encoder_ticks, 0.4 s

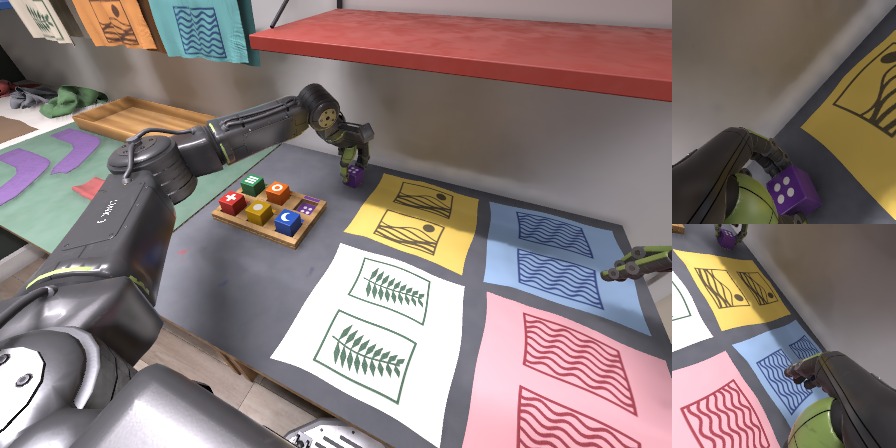R joints 101 77 -76 131 -90 75 -148, 382 -241 130, -1 0 -100, 91 42 -1, 96, tips 15 -12 123, 21 106 124, 4 106 125, -13 107 122, -28 104 102. L joints 86 43 -80 76 73 -61 21, 640 240 33, 1 0 -100, -97 25 -1, 38, tips 16 -18 125, 24 -72 126, 6 -70 126, -10 -40 66, -21 -39 60. Torso joints 276. Base. Head 25 45. Camera 95 34 427, 64 30 -71, 42 -91 0
3201,2923,1180,3542,1020,2903,366,96,15,-12,123,21,106,124,4,106,125,-13,107,122,-28,104,102,3026,2539,1133,2918,2873,1358,2290,38,16,-18,125,24,-72,126,6,-70,126,-10,-40,66,-21,-39,60,276,0,0,2048,2333,2561

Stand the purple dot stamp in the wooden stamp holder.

3201,2924,1180,3542,1020,2903,366,96,15,-12,123,21,106,124,4,106,125,-13,107,122,-28,104,102,3026,2539,1133,2918,2873,1358,2290,21,16,-30,123,23,-65,125,6,-64,124,-10,-40,64,-21,-39,58,276,0,0,2048,2333,2561
